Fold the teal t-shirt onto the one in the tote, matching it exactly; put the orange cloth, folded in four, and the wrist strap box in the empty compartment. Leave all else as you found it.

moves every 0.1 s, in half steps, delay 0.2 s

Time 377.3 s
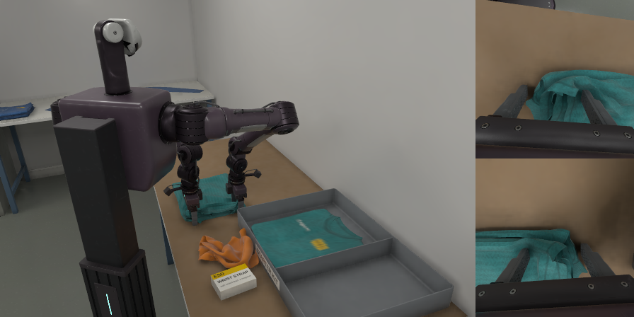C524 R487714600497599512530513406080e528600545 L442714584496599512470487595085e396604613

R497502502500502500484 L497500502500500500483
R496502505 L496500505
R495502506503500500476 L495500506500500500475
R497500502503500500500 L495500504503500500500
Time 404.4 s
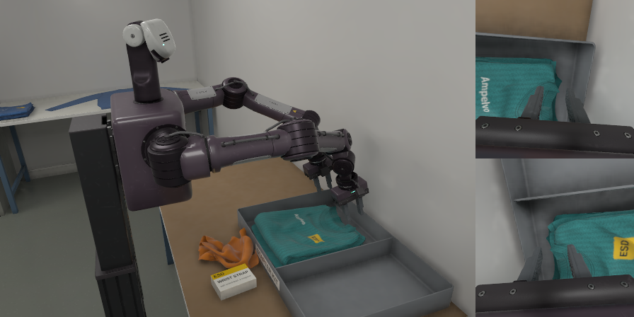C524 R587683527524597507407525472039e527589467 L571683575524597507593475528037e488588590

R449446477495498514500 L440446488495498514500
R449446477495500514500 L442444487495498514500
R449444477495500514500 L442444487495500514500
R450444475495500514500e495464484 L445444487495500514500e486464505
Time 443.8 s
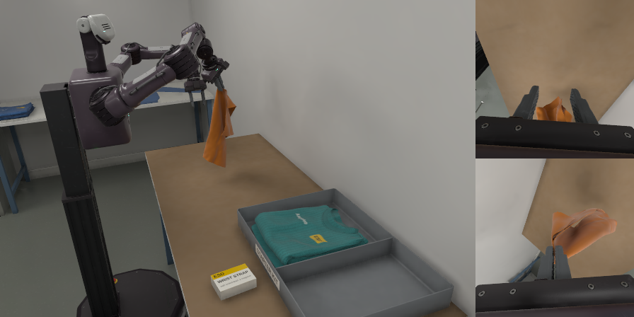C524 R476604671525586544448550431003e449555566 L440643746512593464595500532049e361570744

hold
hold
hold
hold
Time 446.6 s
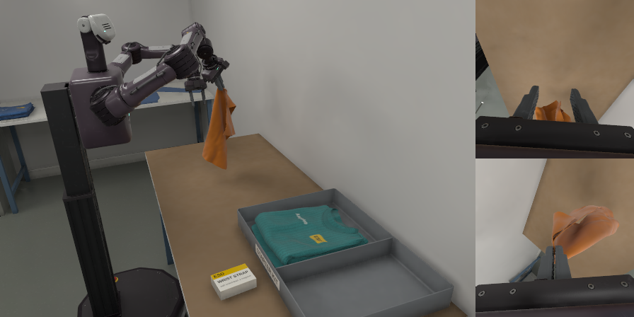C524 R476604672525586544448551431003e448555568 L441642746512593465595500532049e361570746

hold
hold
hold
hold
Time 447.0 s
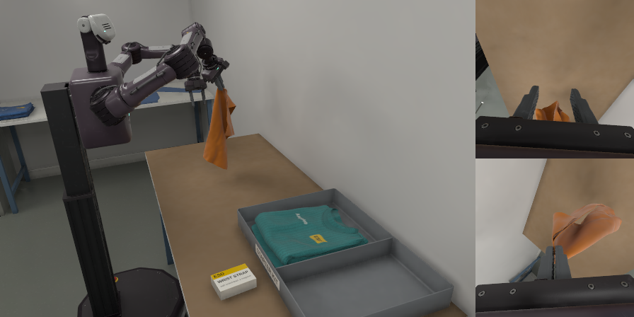C524 R476604672525586544448551431003e448555568 L441642746512593465595500532049e361570746

hold
hold
hold
hold
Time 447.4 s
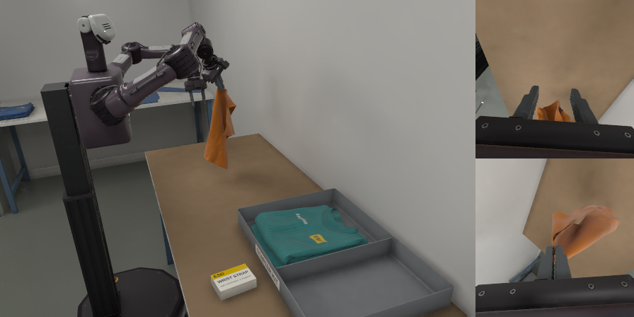C524 R476604672525586544448551431003e448555568 L441642746512593465595500532049e361570746

hold
hold
hold
hold
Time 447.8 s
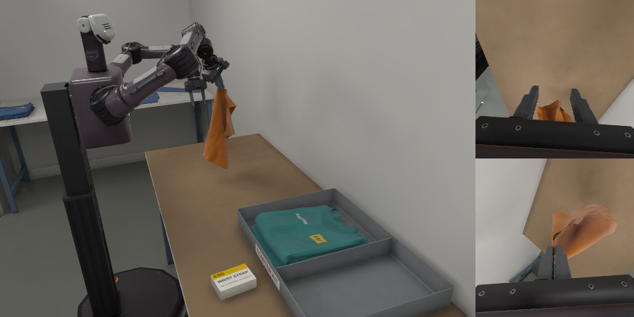C524 R476604672525586544448551431003e448555568 L441642746512593465595500532049e361570746

R498500497
R497508502 L498500494
R493518508 L497502490
R491530515500500503500 L497504487503500500500
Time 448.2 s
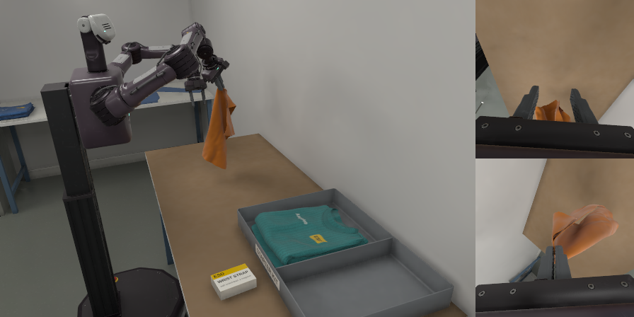C524 R476604672525586544448551431003e448555568 L441642746512593465595500532049e361570746

R491538517500498503500 L496506485504500502500
R493546513500498503500 L498508481504500502500
R492552506501498504500 L498508478504500502500
R496554495498498504500 L501508479504500502500
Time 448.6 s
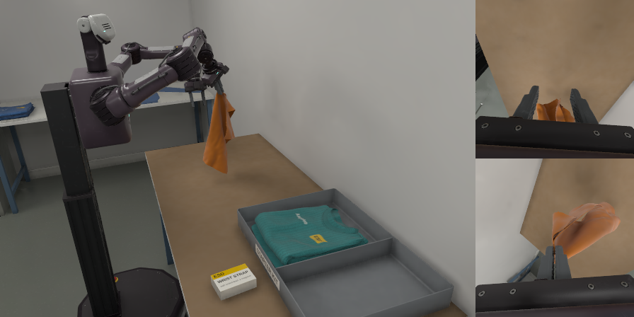C524 R475610675523587544448549431003e450558571 L440644744511593466595500532049e360571746

R501554482495498504500 L504508479506500501500
R504552469495498504500 L504508479
R506550459495500504500 L502506480504500502500
R510550454495500504500e506518472 L504506482506500501500
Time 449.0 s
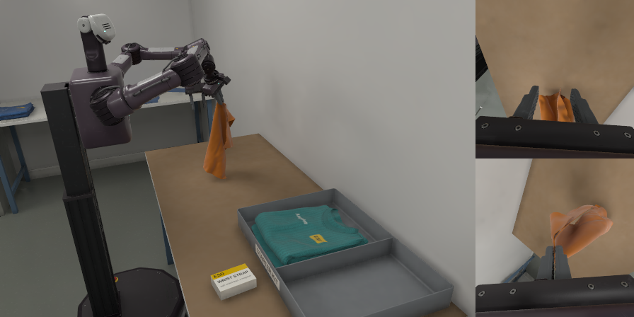C524 R474622675520588542447546429003e452564572 L441646740510595469595500531049e361571746

R512550450495498504500 L504508482506500501500
R511548449495498504500 L502510480504500502500
R511548449495498504500 L504508476504500502500
R510548451494498502500 L506508475506500501500
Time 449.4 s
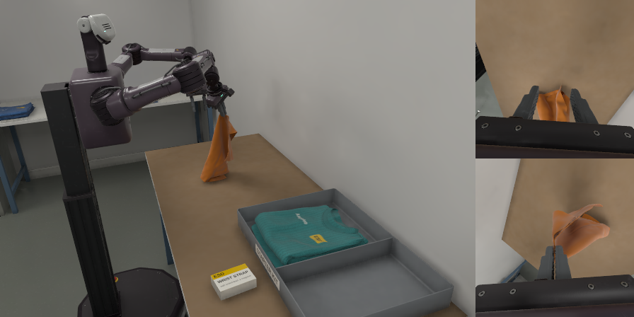C524 R477634666517590539447542427003e454568565 L442648737509596473595500531049e362572746

R510548454496500501500 L506508472506500501500
R508546455497500502500 L507510469504500502500
R508546455497500502500 L507510467507500502500
R508546455497500502500 L509510463
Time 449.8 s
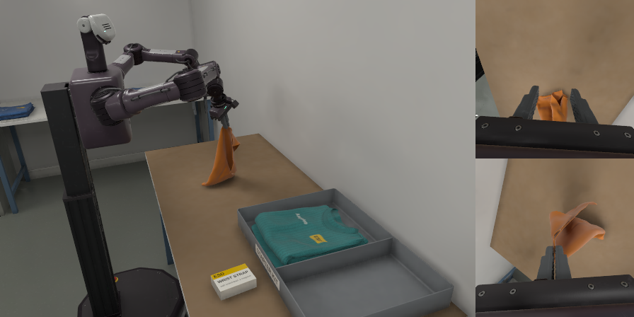C524 R480645656515592536447538424003e455573558 L444650732508597476595500532049e364572746

R507548454497498502500 L511510459506502501500
R508546455497498502500 L511512456507500502500e533490487
R510546454497500502500 L512512453
R510544454497500502500e497514480 L513510455506500501500
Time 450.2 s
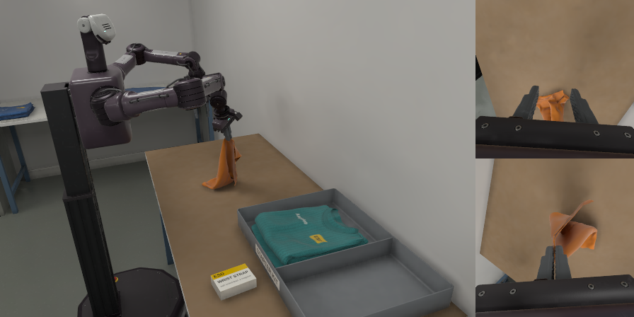C524 R482656647513593534447536423003e455579552 L446653724507598480595500531049e368571745

R507544454496500501500e496512482 L513512452506500501500
R508544455496500501500e496514482 L513510452506500501500
R510546454497500502500 L512512453504500502500
R510544454497498502500 L513510455504500502500
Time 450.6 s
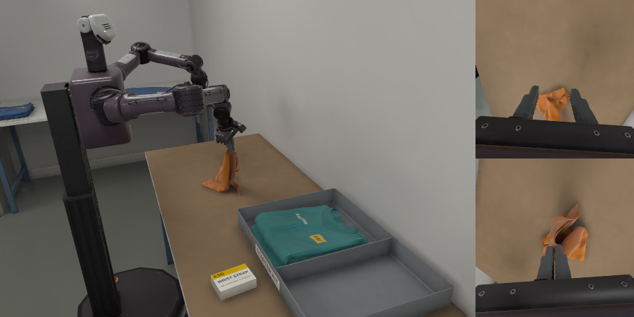C524 R484666637511594531447532422003e454582546 L450656714506599485595500531049e375570742

R509544453 L513512455507500502500
R508544455497500502500 L511512456
R508546455 L511510459504500502500
R510544457497500500500 L511510461506500501500
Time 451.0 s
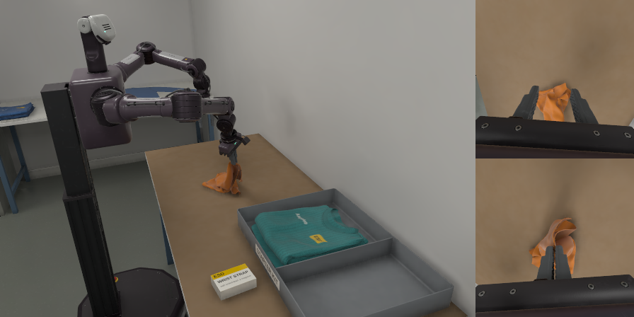C524 R487676627510595529447530421003e452586541 L453659704504599489595500531049e383570738

R510544454497500500500 L511510461506500501500e539496472
R510542454 L509512460504500502500e539496469
R508544455498500501500 L511512461504500502500
R510544457496500501500 L511512461506500501500
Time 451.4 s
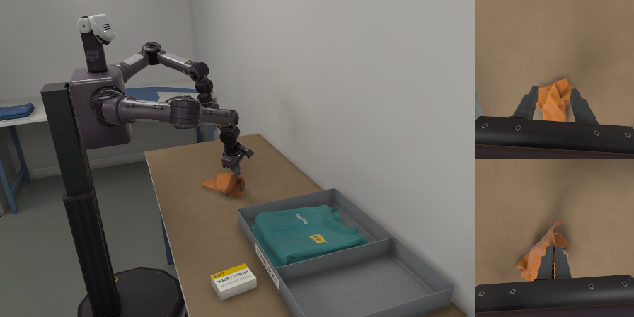C524 R489687617509596527447528420003e451590537 L456662695503600493595500531049e390570733

R511542459 L511510461506500501500
R511544456498500501500 L509510463
R508544455498500501500 L507510464503500500500
R508536461 L508510468504500502500
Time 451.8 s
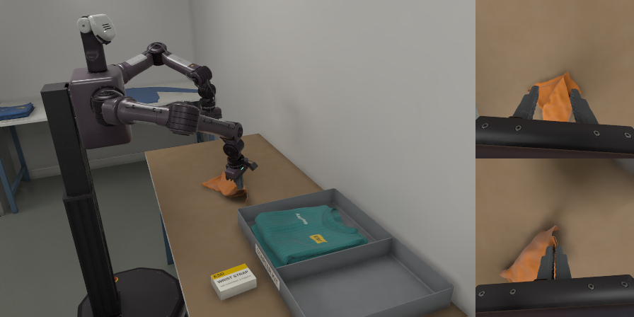C524 R492697608508596526447526419003e450594535 L459665687501600497595500531049e398570726

R505530468497500500500 L508508474504500502500
R504522476e506504511 L504506482503500500500
R502514486 L500504487
R501504492 L498500494
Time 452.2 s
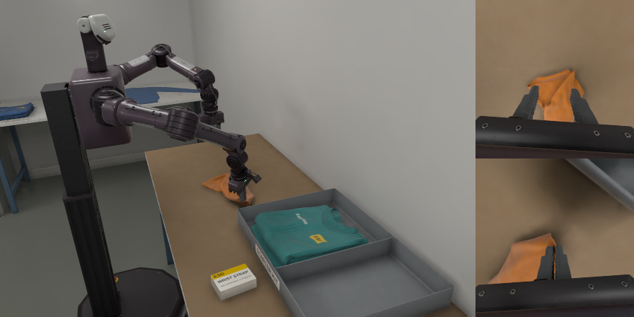C524 R494706599507597524447524419003e449597533 L461667679500600499595500532049e404572720

hold
hold
hold
hold
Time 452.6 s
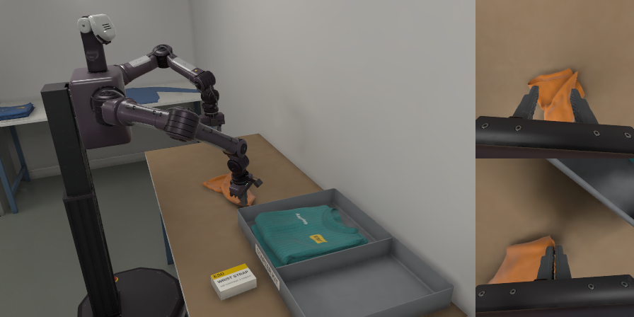C524 R495708596507597524447524419003e449597533 L462668678500600500595500531049e405572719

R497498502
R496498505 L498500504
L498500507
R498498504
hold
L497498500
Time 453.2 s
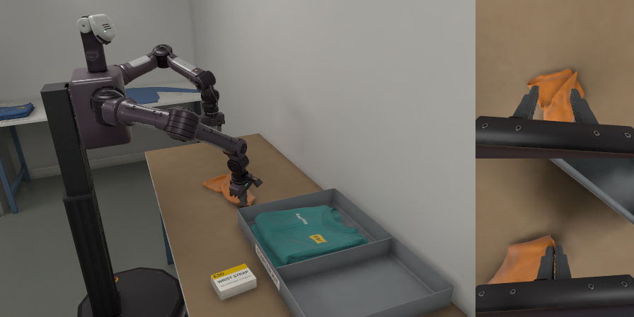C524 R495708597507597524447524419003e449597534 L462668678500600500595500531049e405572719

R497498500500498500525
R497496500
R499494498500500500531
R499492498
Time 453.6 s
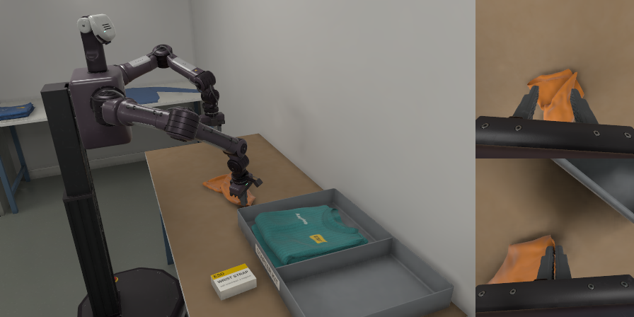C524 R495708597507597524447524419003e449597534 L462668678500600500595500531049e405572719

R499490498500500500532
R497490500
R499490498500500500505
R499488498
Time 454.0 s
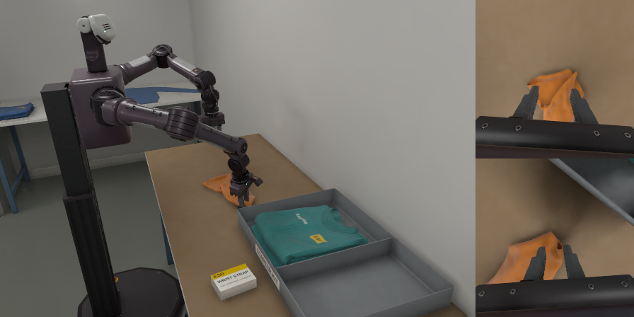C524 R495707597507597524447524419035e449597533 L462668678500600500595500531049e405572719

R499486498
R497488500
hold
hold
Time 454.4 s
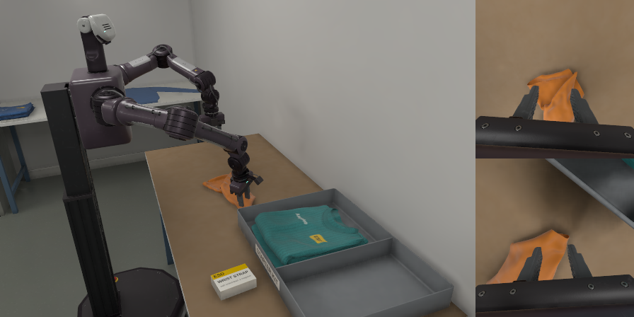C524 R495705596507597524447524419040e448596532 L462668678500600500595500531049e405572719

hold
R498486501 L496498505
R497470502 L495498509
R495452504 L493498513
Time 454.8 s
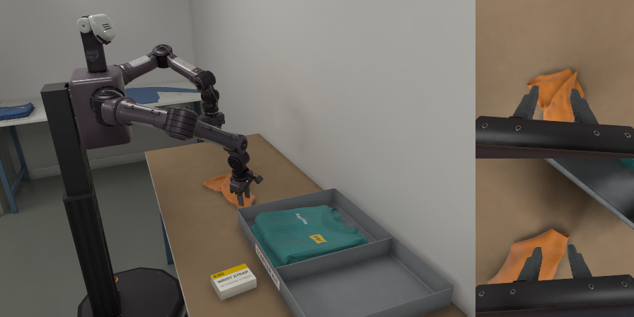C524 R495704596507597524447524419040e448595532 L462668678500600500595500531049e405572719

R495442506 L491500517
R494444512498502501500 L489500521
R492452519498504501500 L488500524
R491466527498512504500 L489500529499500498500
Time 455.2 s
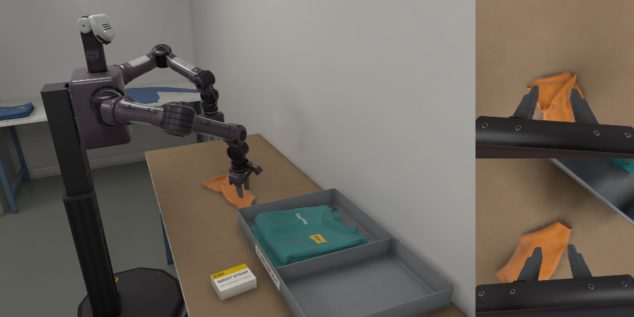C524 R495693597507597524447524419040e447592530 L461668681500600500595500531049e404572721

R489478539498518507500 L488500530e484498518
R488484553496520508500 L487500533497500500500e484494515
R485486562495522506500 L487502533496502498500e482502519
R482486572495522506500 L487502533496500498500e480504520
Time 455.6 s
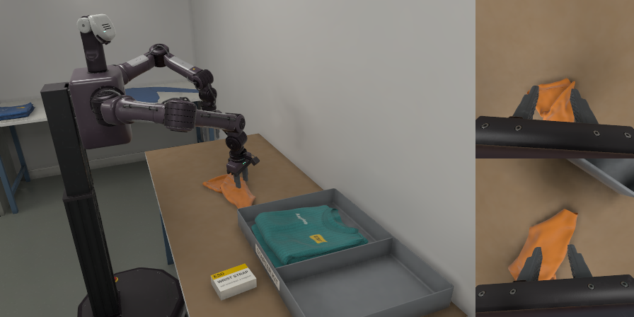C524 R493687604506597522438521424040e448589532 L459668687501600499595500531049e400572725

R481488580498520507500 L486502534496500498500
R481490583498520507500e525500574 L484502535496500498500
R481492586496522505500 L484502535
R484492586496522505500 L485504537497500500500
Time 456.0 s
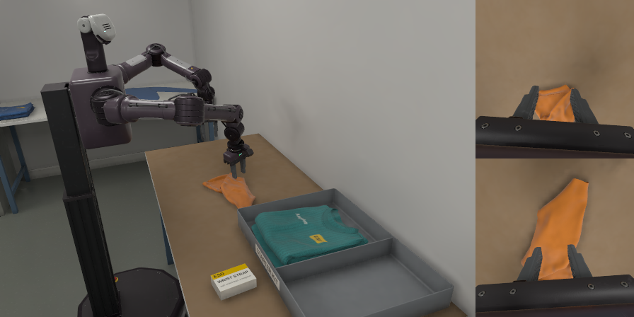C524 R490685621504598519425515435040e454590544 L456669695502600496595500531049e395572730

R482494585496520508500 L485504537496500498500
R481494580498520507500 L485504537496500498500
R482498575496520505500 L487504538497500500500
R484504568499516506500 L487504538497500500500
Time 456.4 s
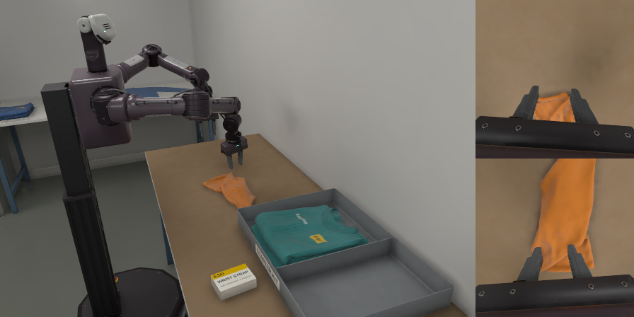C524 R487683640501599516415509448040e457590562 L454670703503600493595499531049e389573735

R485510565501512504500 L485506539496500498500
R485518562501510504500 L486508541493500498500
R484526564501510504497e483518576 L489508544
R484534561502510506500 L490508546496500498500
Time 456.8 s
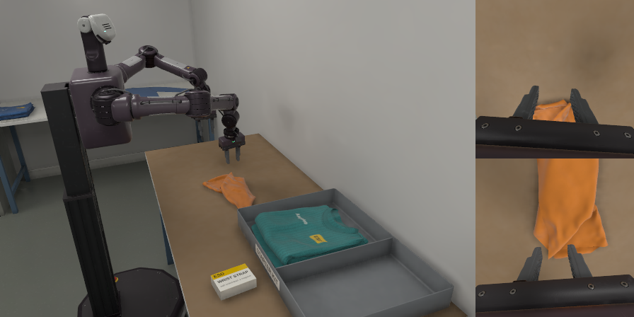C524 R484685656499599515409505458040e457594578 L451671712504599490595500531049e382574739

R485536559502510506500 L489508544496500498500e481518512
R487536551501508504500 L491510540496500498500e487522510
R489532541501508502500 L493508533496500498500
R493524531501506502500 L494504525
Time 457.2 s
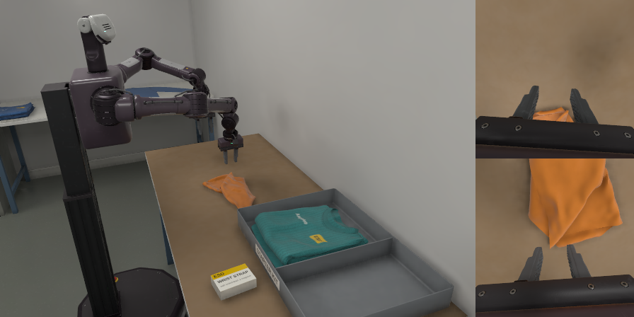C524 R480693670495599515406500465037e453599594 L449674723505599486595500531049e377577743

R493518521501504502500 L495502516
L496500505500500500500
R496500498 L497498500
hold
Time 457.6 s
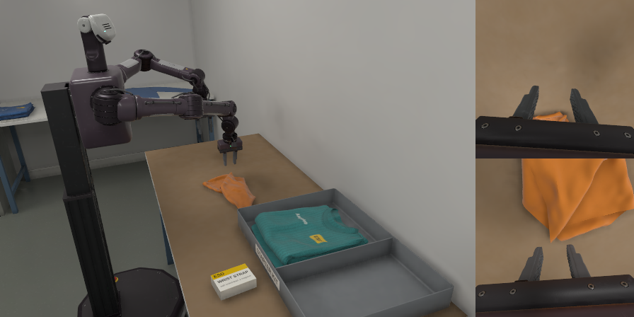C524 R479698677494599516405499469037e447604605 L448675728505599484595500531049e374579744

hold
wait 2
L499498496
R495498491
hold
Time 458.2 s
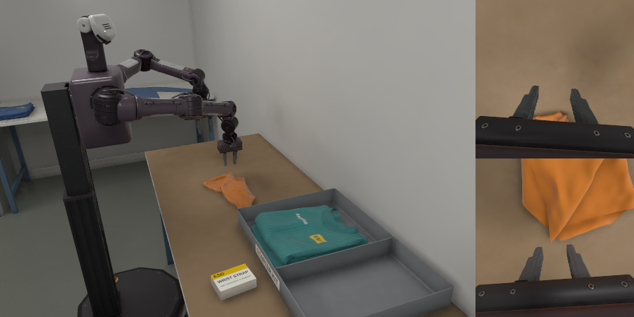C524 R479698677494599516405499469037e447604605 L448675728505599484595500531049e374579744

hold
hold
L498498497
hold
R498502497
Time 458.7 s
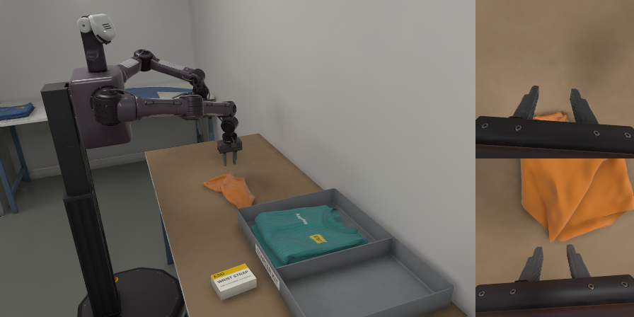C524 R479698676494599516405499469037e447604604 L448675728505599484595500531049e374579744

R498508497503500500497
R497512500
R498516501503500500500
R498520501506500501500
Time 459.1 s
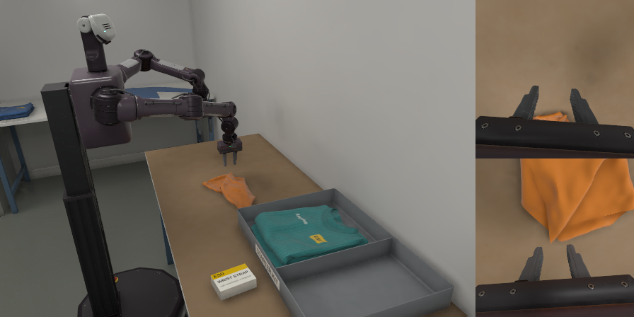C524 R479699676494598517405499469037e447604604 L448675728505599484595500531049e374579744

R498522501506500501500
R499524498506500501500
R497524500
R499526498
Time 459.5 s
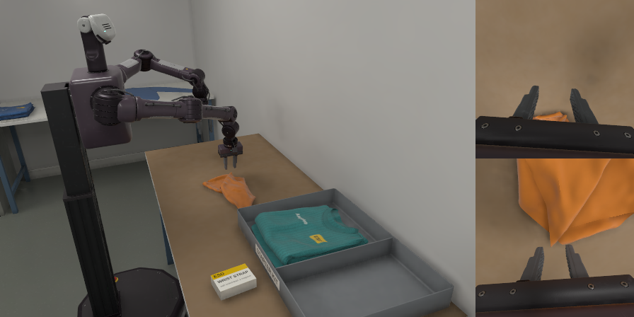C524 R480704677493598519405500469034e446608605 L448675728505599484595500531049e374579744

R497524500
R498520497
R496516495
R496510495
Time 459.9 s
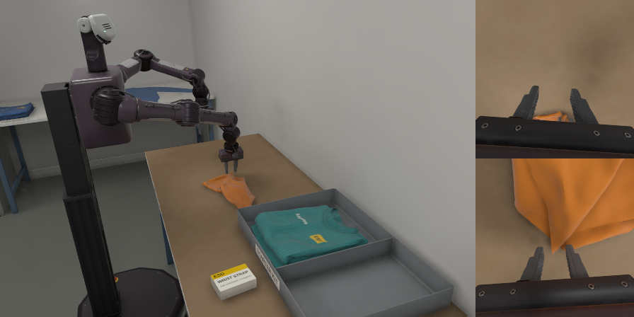C524 R480710678493598521405500469034e442612609 L448675728505599484595500531049e374579744

R494506495
R495502494502500499500
hold
hold
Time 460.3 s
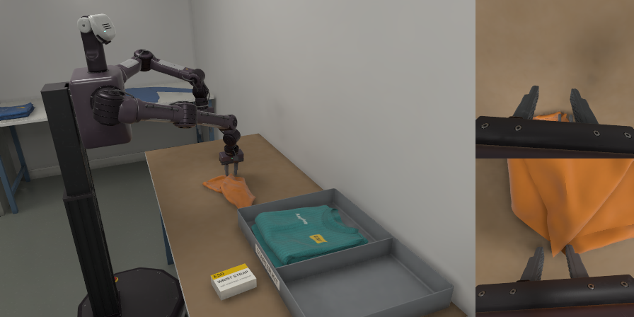C524 R480713678493598521405500469034e440614611 L448675728505599484595500531049e374579744

hold
hold
hold
R495494491
hold
